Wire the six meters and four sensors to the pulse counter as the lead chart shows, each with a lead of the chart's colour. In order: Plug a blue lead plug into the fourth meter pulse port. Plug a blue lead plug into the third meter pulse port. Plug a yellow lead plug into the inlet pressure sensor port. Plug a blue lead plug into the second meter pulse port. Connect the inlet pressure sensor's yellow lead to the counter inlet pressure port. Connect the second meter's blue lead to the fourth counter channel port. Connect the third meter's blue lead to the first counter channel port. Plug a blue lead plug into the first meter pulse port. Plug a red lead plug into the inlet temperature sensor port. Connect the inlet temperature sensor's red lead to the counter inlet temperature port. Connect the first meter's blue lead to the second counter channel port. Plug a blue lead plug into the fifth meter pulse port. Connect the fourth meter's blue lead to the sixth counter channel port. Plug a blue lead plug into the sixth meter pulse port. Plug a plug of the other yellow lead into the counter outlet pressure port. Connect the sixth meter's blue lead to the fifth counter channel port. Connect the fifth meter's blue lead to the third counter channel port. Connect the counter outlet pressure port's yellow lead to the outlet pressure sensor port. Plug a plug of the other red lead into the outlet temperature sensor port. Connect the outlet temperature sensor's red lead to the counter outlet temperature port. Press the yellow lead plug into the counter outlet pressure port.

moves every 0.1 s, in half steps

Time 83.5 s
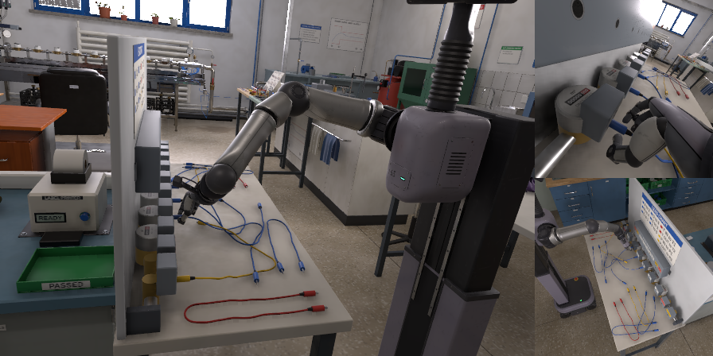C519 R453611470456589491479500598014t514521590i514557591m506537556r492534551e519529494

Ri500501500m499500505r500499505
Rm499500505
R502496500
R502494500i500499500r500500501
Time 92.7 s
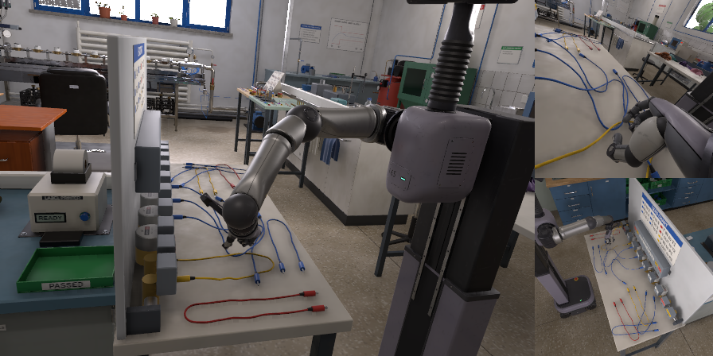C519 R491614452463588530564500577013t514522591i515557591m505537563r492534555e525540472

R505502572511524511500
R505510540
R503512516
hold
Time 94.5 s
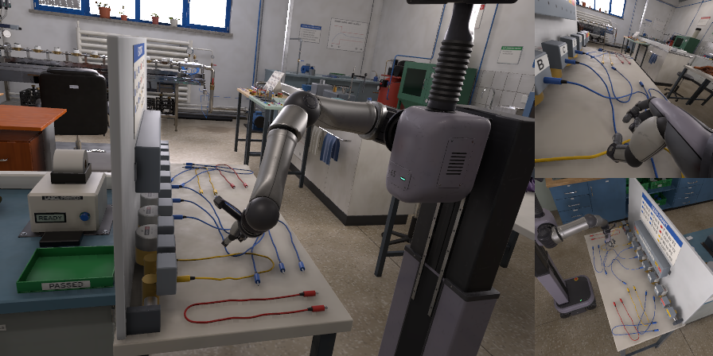C519 R487615455446582518531500595013t514522591i515557591m505537563r492534555e524532476

R466496478500454504500
R452500477500456504500
R436506476500456504500
R426510479500456506500
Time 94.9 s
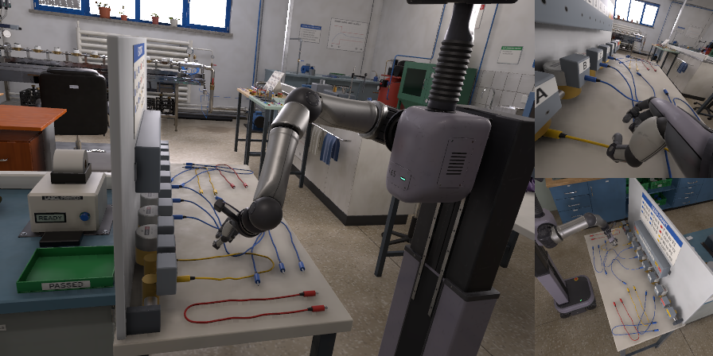C519 R478615450441581500499500600013t514522591i515557591m505537563r492534555e524530476

R424512481498456506500
R433512483498462504500
R451508487498474502500
R469504492500486502500
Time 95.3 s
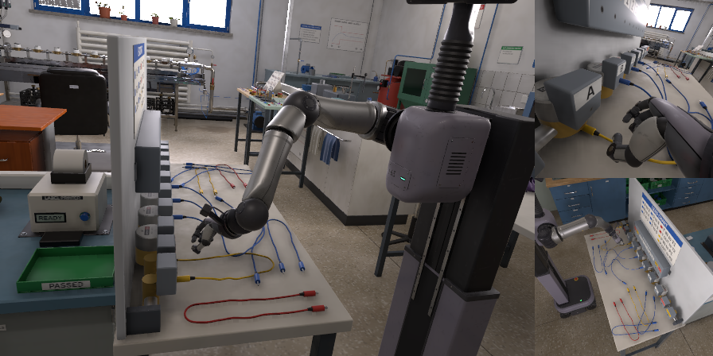C519 R465617446441579486476500597013t514522591i515557591m505537563r492534555e523533477

R486500497
hold
hold
hold
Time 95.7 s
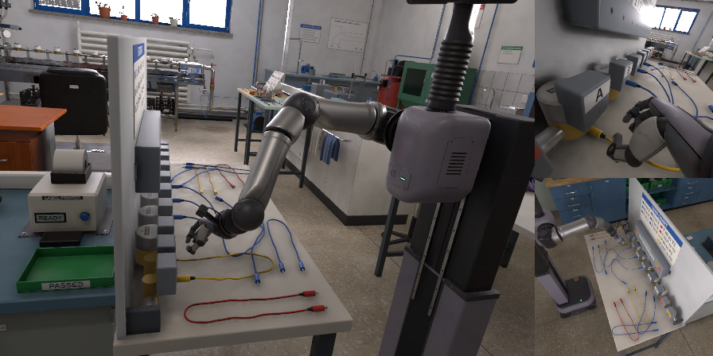C519 R463617446441579484474500597013t514522591i515557591m505537563r492534555e523534477

R483518493498500504500
R465536488496498506500
R455542485496498506500
R457534487
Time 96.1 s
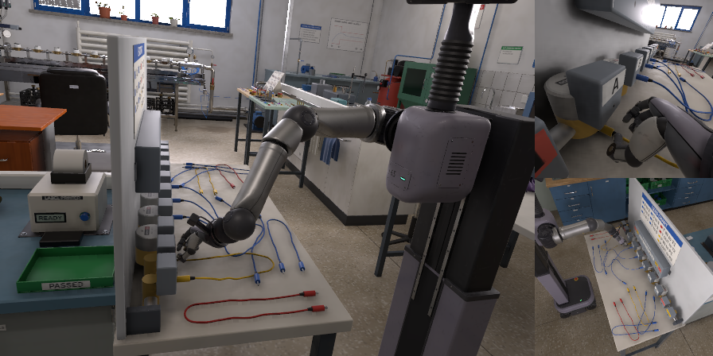C519 R457623444439577483473500596013t514522591i515557591m505537563r492534555e524541475

R467526490
R477518494t500504500i500496500
R488512497t500505500
R494508496i500495500
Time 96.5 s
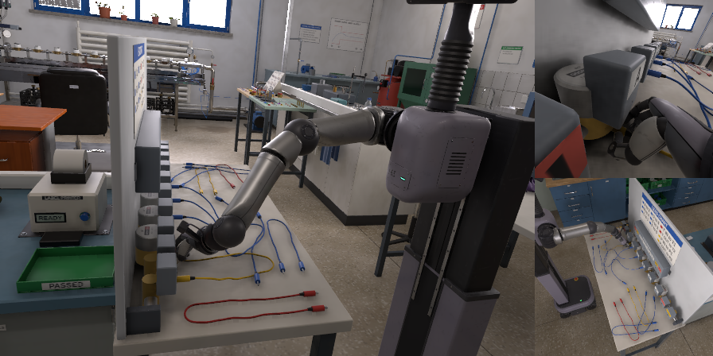C519 R453626443438577483473500596008t514525591i515554591m505537563r492534555e525549473

R498504498i500495500
Ri500495500
Rt500501500i501495500
Rt500502500i501495500
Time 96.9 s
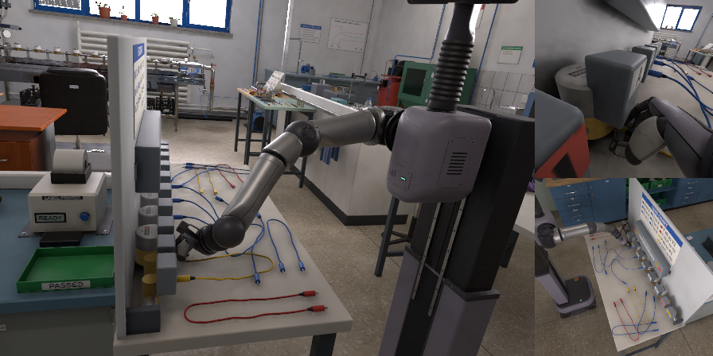C519 R453626443438577483473500596004t514527591i515550592m505537563r492534555e526550473

Rt500498500i500497500
Rt501505497i501494497m500500499r500500499
R502502500t501512494i502488493m500500497r500500498
R508498501t502518490i503485489
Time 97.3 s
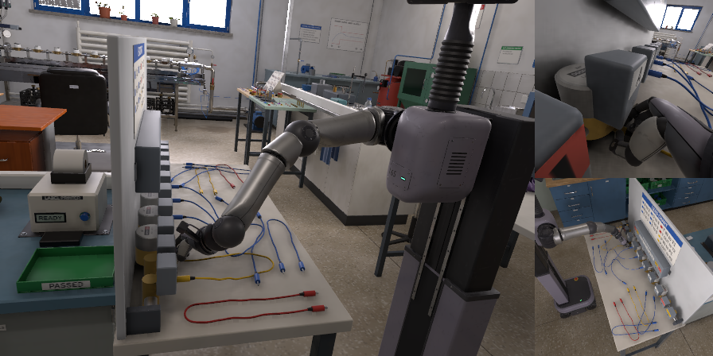C519 R453626443438577483473500596002t514527590i516547592m505537561r492534554e526549473

R522494504t502517491i503485490m500500497r500500497
R537490507i502484489m500500497
R543480511t502513493i502488492r500500498
R545472513t501508496i501492495m500500497r500500498
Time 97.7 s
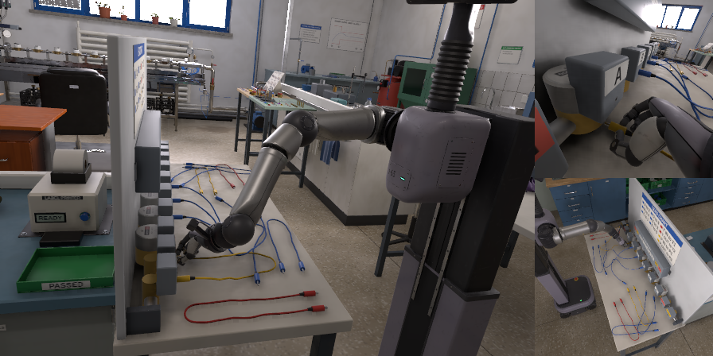C519 R459624444438577482473500596002t514528590i515547592m505537558r492534551e524544474

R541462511r500500498
R537454509t502509496i502491495m500500497r500500498
R529452508t502511495i502490494r500500498e503442508
R523458506t502510496m500500498r500501498
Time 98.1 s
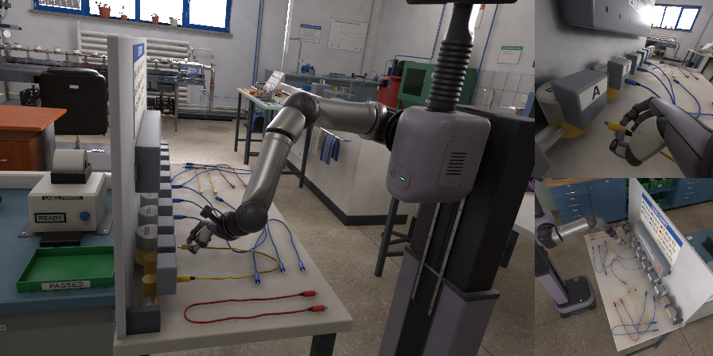C519 R464617446438577482473501596002t514528590i516547592m505537555r492534549e523533477

R514472503t501508496i501492495m500500498
Rm500501498r500501499
Rr500501499
hold
hold
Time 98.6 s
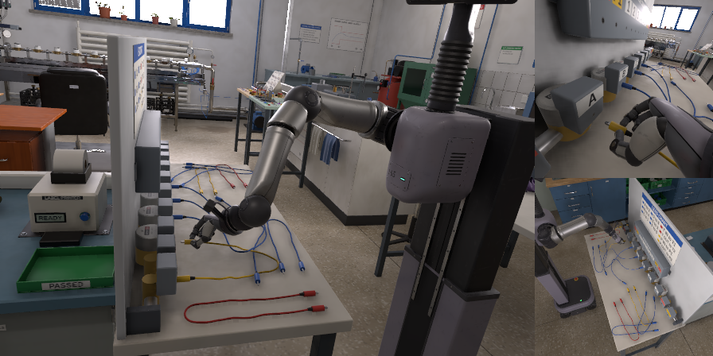C519 R465614446438577482473501596003t514528590i515547592m505538553r492535547e524529477

R502488500t501510495i502490494r500501499
R502472500t501511495i502489494
R502438500500502498500
R500406500502504498500i502489493
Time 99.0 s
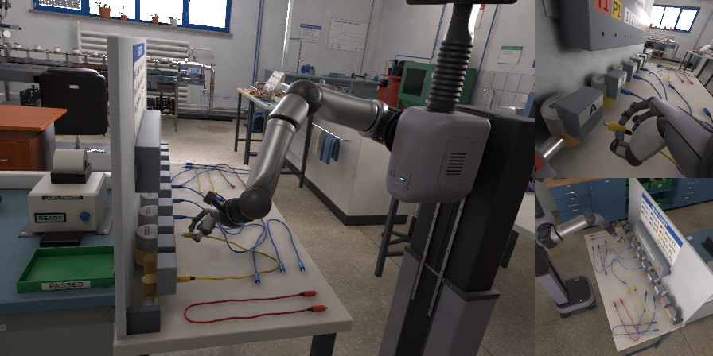C519 R465608446439577483474501597002t514528591i518547593m505538553r492536547e524526478

R498386506504508494500
R493384517503512490500
R479402544503512488500t502512493i502488492
R465424573503510490500t502511494i502489493
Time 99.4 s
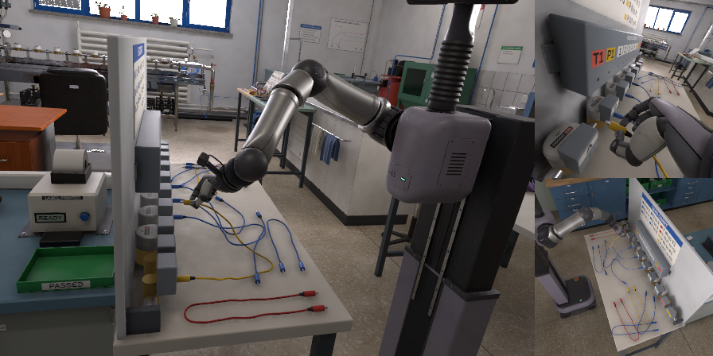C519 R463589451442581488480500598002t514528590i516547592m505538553r492536546e526514484

R455444595
R453454602
R458466585
R464474561
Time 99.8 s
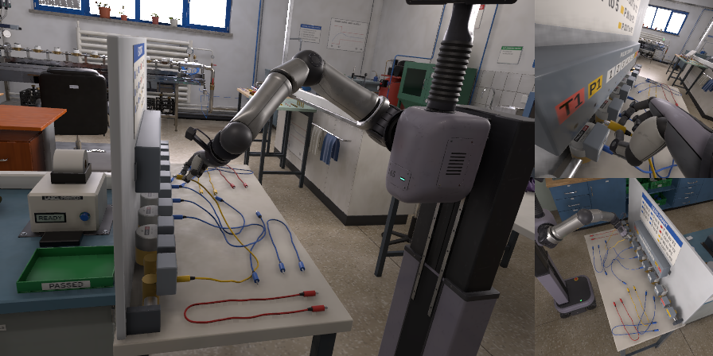C519 R455581468444582490481500598002t514528591i518547593m505538553r492536546e526509497

R472486530
R481492509
R488496499
R496498496
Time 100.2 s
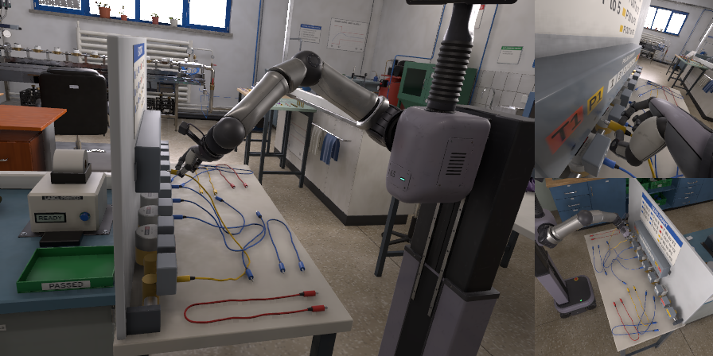C519 R451580470444582490482500598002t514528591i518547593m505538553r492536546e526509499

hold
hold
R498498496501504492500t502511494
R494498496503508482500
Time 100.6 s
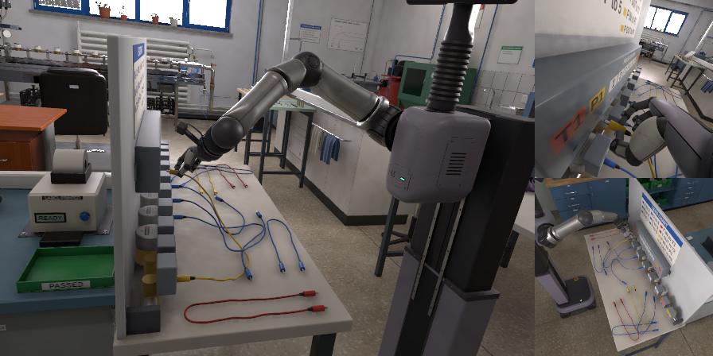C519 R451580470446584491483500599002t515528591i518547593m505538553r492536546e525510498

R490498495502510476500
R489498493502510476500
R487496493501508484500
R488498495501504492500t503511494
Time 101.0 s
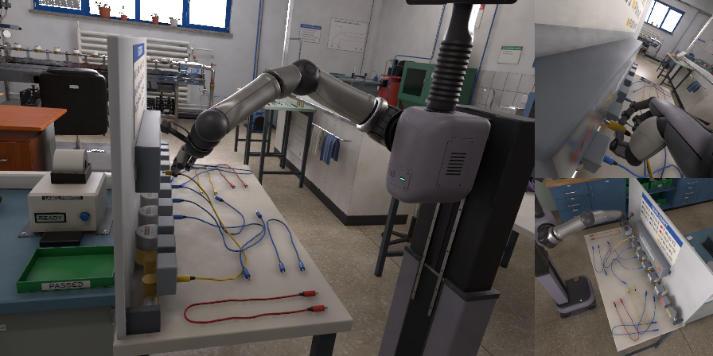C519 R448580469457590495489500599002t515528591i518547593m505538553r492536546e524515495

R485498493
R485498493
R488496495t503512494i500488491
Rt503515493i500486490
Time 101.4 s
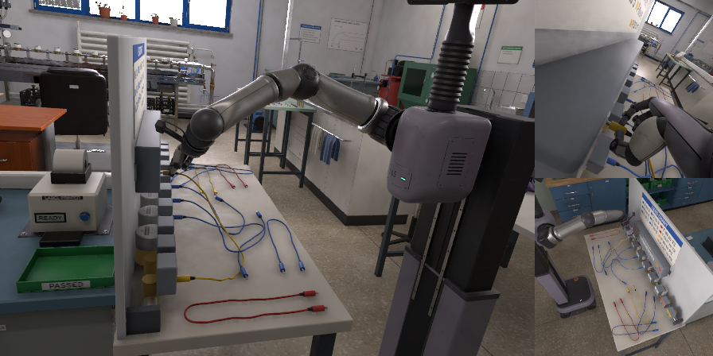C519 R447580469457590495489500599002t515528590i518547592m505538553r492536546e523517492

Rt504517491i501484488
Rt505519489i504483487
Rt505521487i505481486
Rt505523485i505480484
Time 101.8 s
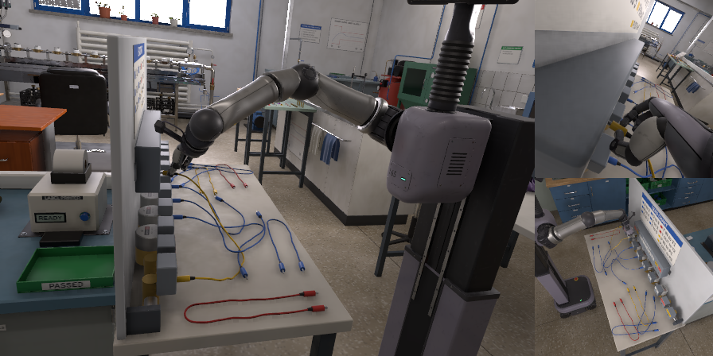C519 R446580468457590495488500599002t515528591i515547592m505538553r492536546e523517492

R494498500
R490498499
hold
hold
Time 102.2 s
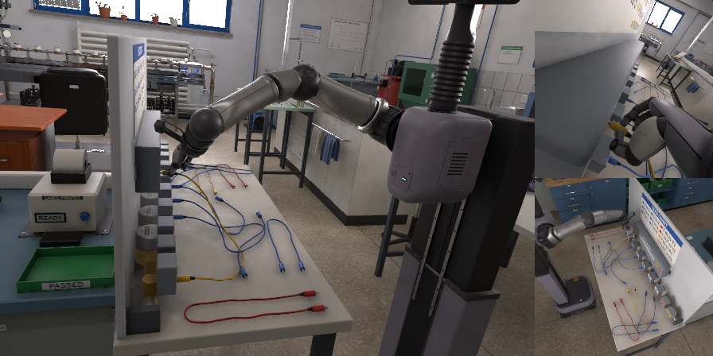C519 R446580468457590495488500599002t515528591i515547592m505538553r492536546e523518492

hold
R496500502
R504500504
R510500505
R515500507
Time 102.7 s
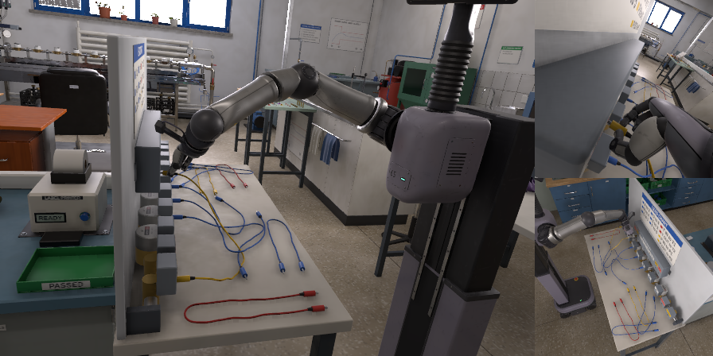C519 R447581468457590495488500599002t516528591i515547592m505538553r492536546e523517493

hold
R510496505
Rt503521487i505481485
Rt502517490i504485489m500500499
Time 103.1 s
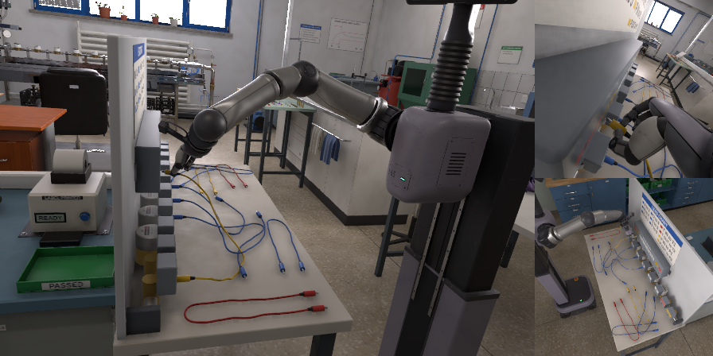C519 R448580469457590495489500599002t517528591i515547592m505538553r492536546e523516494

Rt501512493i503489492r500501499
Rt500511494i502490493
hold
R502498500500498500500m500500501r500499501
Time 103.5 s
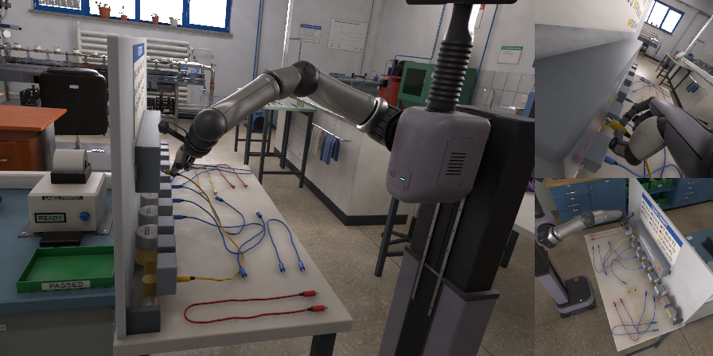C519 R448581469457590495489500599002t516528591i518547593m505538552r492537546e523515494

R502498500500492500500
R504498502500486500500
R504496502500480500500i499489492
R506498502500478500500
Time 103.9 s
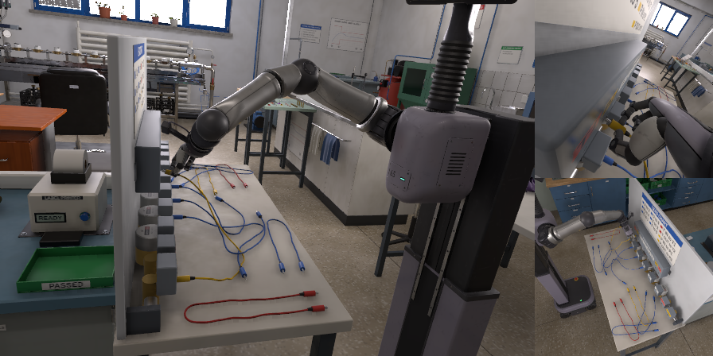C519 R448581469458590492481500598002t515528591i518547593m505538553r492536547e524514496

R504498502500478500500
R504498500500480498500
R498498498500486498500
R492496497
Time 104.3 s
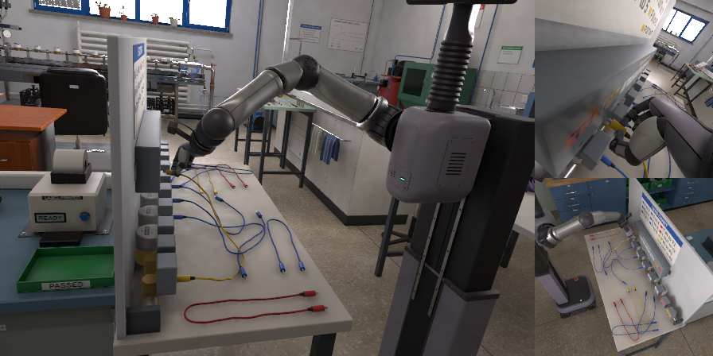C519 R448581470460591487470500595002t515528591i516547592m505538553r492536547e524512500

R486498495
R485498493
R489498493
Rt503513493i502487491
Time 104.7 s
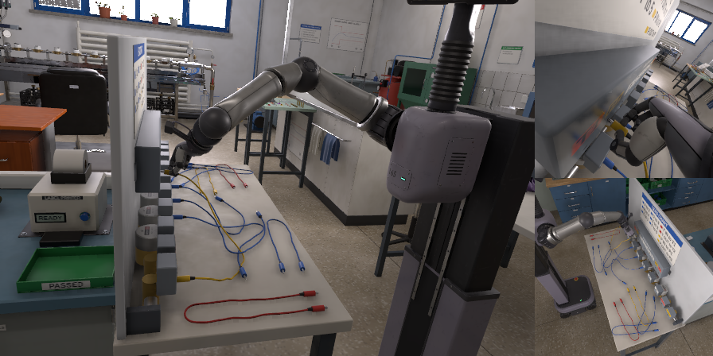C519 R447580469460591487469500595002t514528590i516547592m505538553r492536547e524513499

Rt504515492i503485490
Rt504517490i503484488
Rt505519488i504482486
Rt505522486i505480484
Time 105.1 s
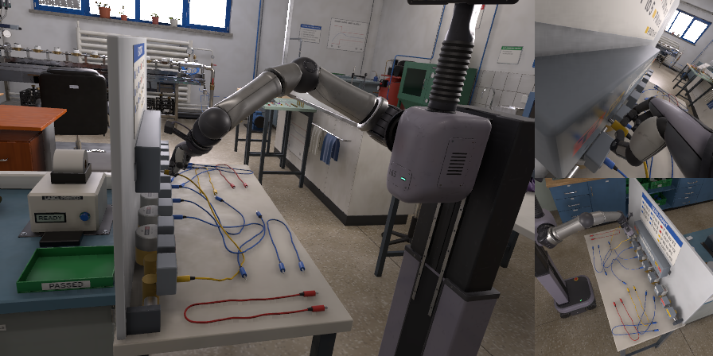C519 R447580469460591486469500595002t514528590i516547592m505538553r492536547e524513499

R500498498
R506498500
R512498503
R516498503
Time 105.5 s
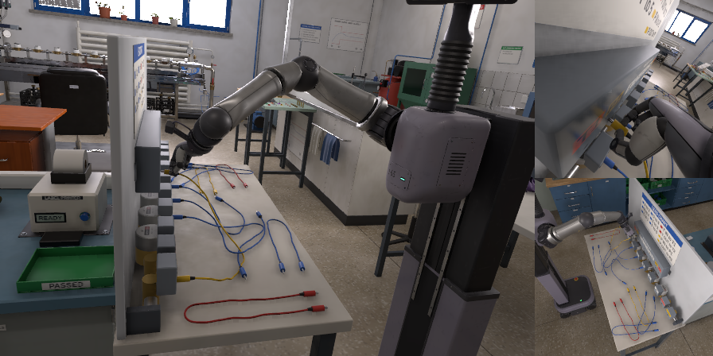C519 R447580469460590486469500595002t515529590i515547592m505538553r492536547e524512500

R514498503t503518489i504482487
R510498501t503514492i503486490m500500499r500501499
Rt502510495i502489493
hold
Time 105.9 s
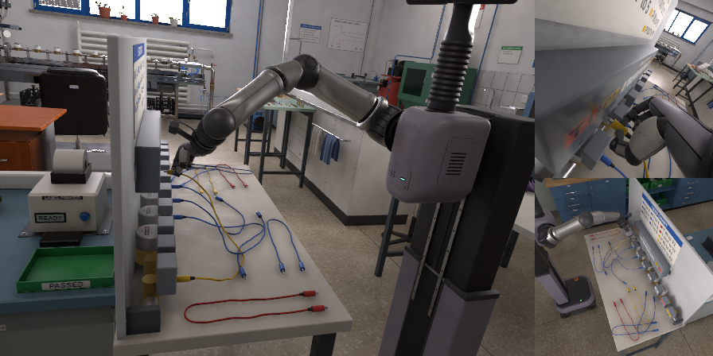C519 R449581470460590486469500595002t515529590i516547592m505538552r492537546e524511501

hold
R504498500503506492500
R502498500507510483500
R498498496505510486500
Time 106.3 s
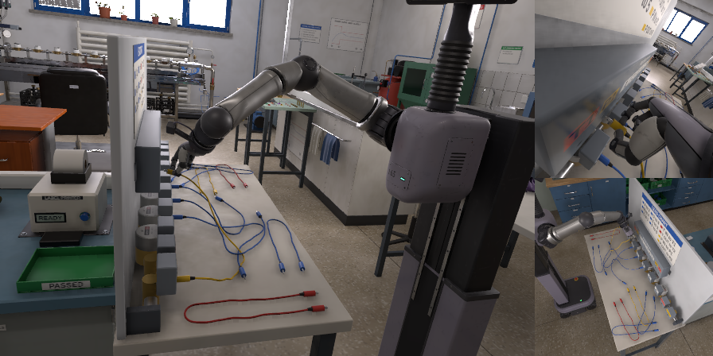C519 R449581470462592488471500596002t515528591i518547592m505538552r492537546e524513499

R492500495
R488498495
R486498495
hold
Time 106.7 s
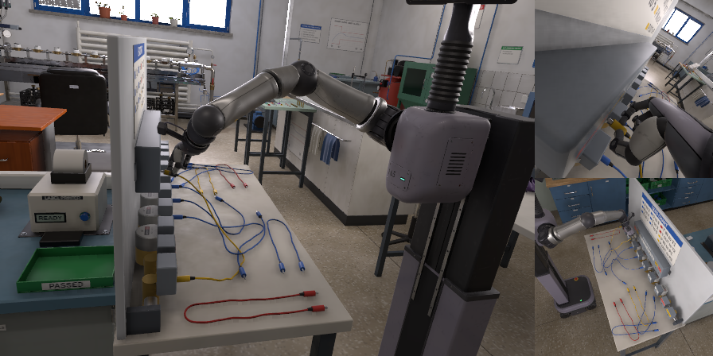C519 R447581469467594491474500597002t515528591i518547592m505538552r492537546e523516496

R494496494500500500500t503512494i500488491m500500501r500499501
Rt504514492i500486489
Rt505516491i502484488
Rt505519489i503483487
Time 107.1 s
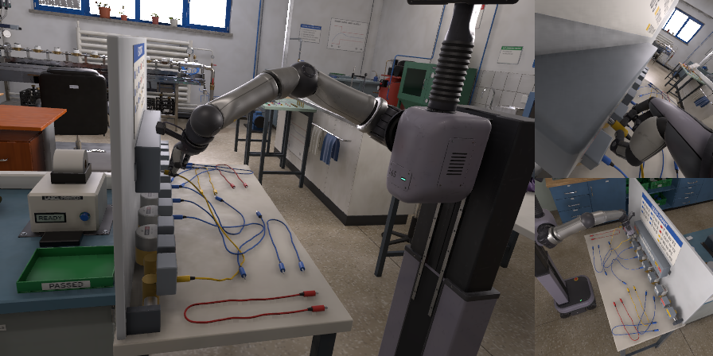C519 R447581469467594491474500597002t514528591i516547592m505538552r492536547e523516495

Rt506522486i505480484
R494498496t506524483i506479482
R492498495
R487498493
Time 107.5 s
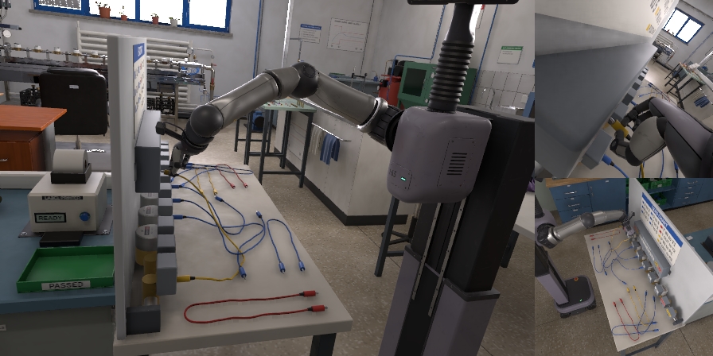C519 R447581469467594491474500597002t514528591i515547592m505538553r492536547e523517495

R483498493
R479498491
R477498492
R477498492t505523484
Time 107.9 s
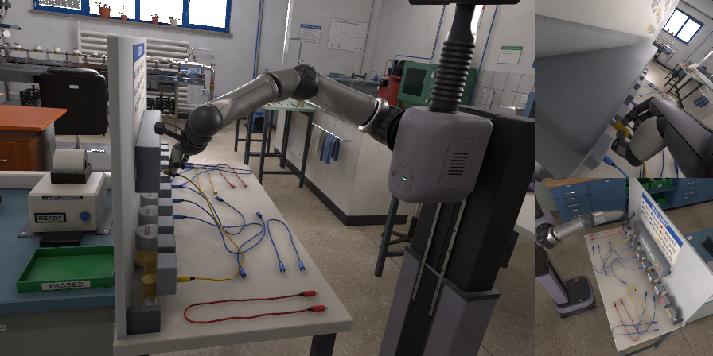C519 R446581468467594491474500597001t513530590i515547592m505538553r492536547e522518494

R477498490
hold
hold
R491498493
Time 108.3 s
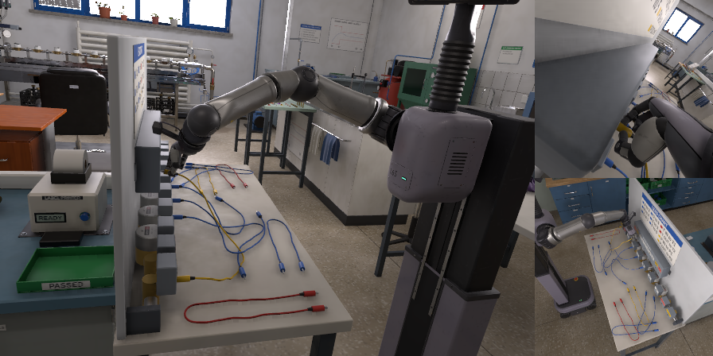C519 R445581469467594491475500597000t509531589i515548592m505538553r492536547e522519493

R500496496
R504498500
R506498500
hold
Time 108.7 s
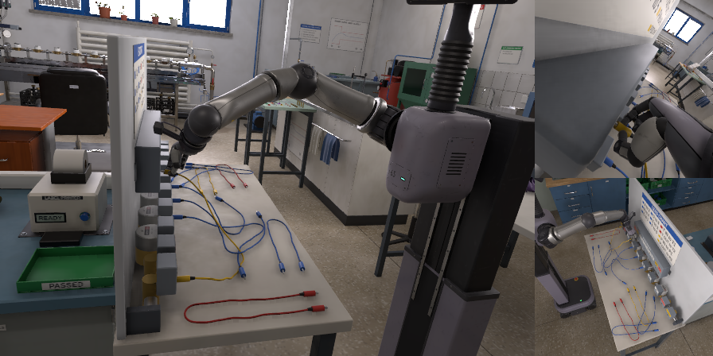C519 R445581469467594491474500597000t510530589i515547592m505538553r492536547e522517495

hold
R502498500
Rt506518489i504481486
Rt505514492i503484489m500500499r500501499
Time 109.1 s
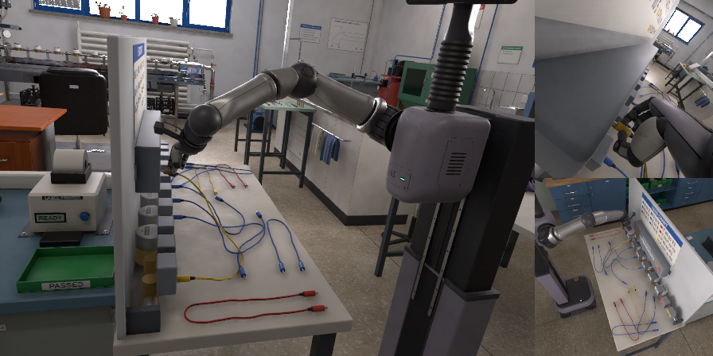C519 R446581469467594491474500597000t511530589i515547592m505538553r492536547e523517495

Rt504510495i502488493
hold
hold
hold
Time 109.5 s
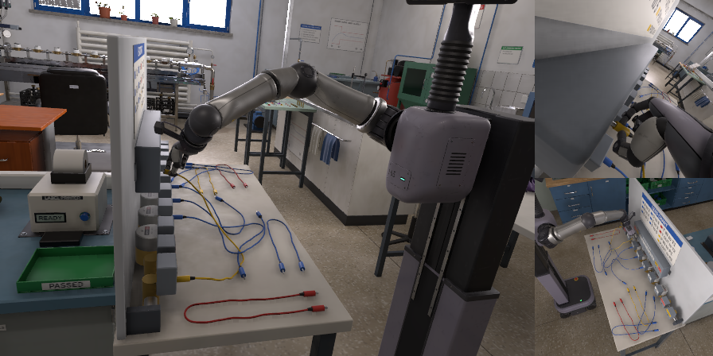C519 R446581469467594491474500597001t511529590i518547592m505538552r492537546e523517495

R510498501
R518498503
R522498504
R520496505
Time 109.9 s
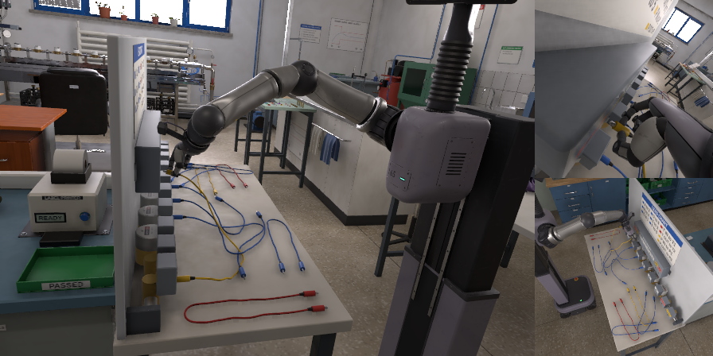C519 R447581469467594491474500597001t511529590i518547592m505538552r492537546e523515497

R516496503
hold
hold
hold
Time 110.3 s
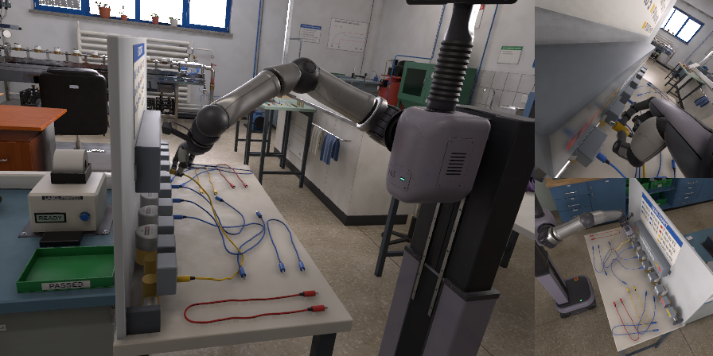C519 R449581470467594491474500597001t511529590i518547592m505538552r492537546e524514498

R508504493500500502500i500490494m500500501r500499501
R517514485500500504500t504510495i500491495
R536538467499500508500t504509495
R553558450497500512500i501492495
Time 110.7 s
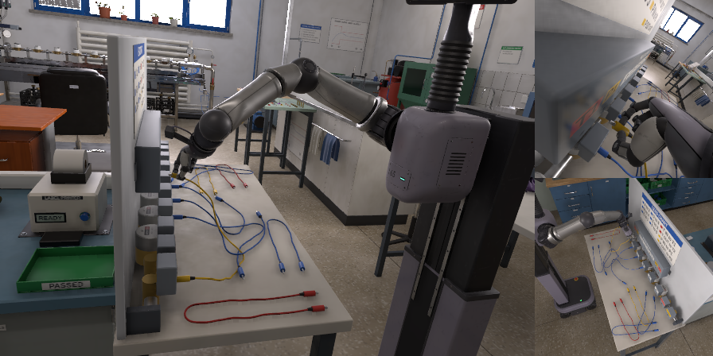C519 R452583468465593491474500597001t511529590i519547592m505538552r492536547e524514497

R566574437497500514500
R573582431495498516500i497493496
R577586428495498516500t503508496
R575586431495500516500
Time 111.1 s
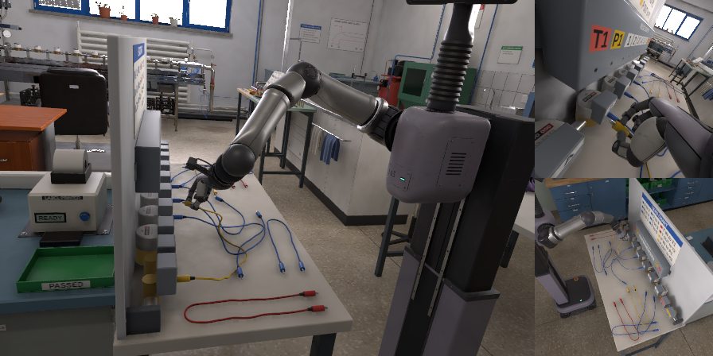C519 R462596457457590488474500596001t511529590i517547592m505538553r492536547e524517489

R566590435495500514500
R550596440497500510500
R521602454498500506500
R494600470
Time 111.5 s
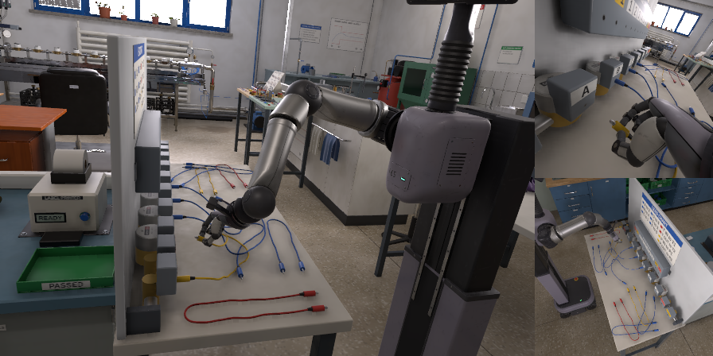C519 R472615445450585487474500596002t512529590i516547592m505538553r492536547e524528477

R483580485
R483552493t502507496i500493496
R492526497t501503499i500498499
Rt500499500i500501500
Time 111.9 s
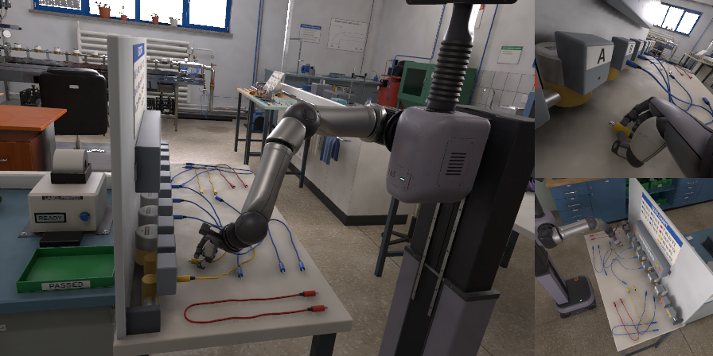C519 R469626443449585487474500597002t512528590i515547592m505538553r492536547e524539474

Rt500498500i500502500
Rt500496500i501503500
Rt500496500i501504500
Rt501494500i500507499m500499504r500499504
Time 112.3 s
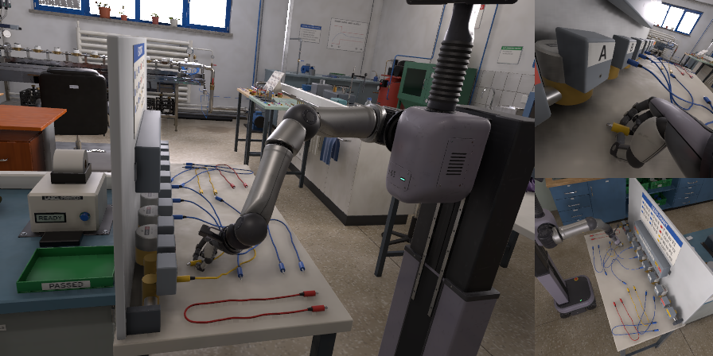C519 R469627443449585486474500596007t512525590i516551593m505538553r492536547e524540474

Rt502496501i499505499m500498506r500498505
Ri498503499m500499507r500498506
Rt502502501m500500505r500499505
Rt501502500m500500504
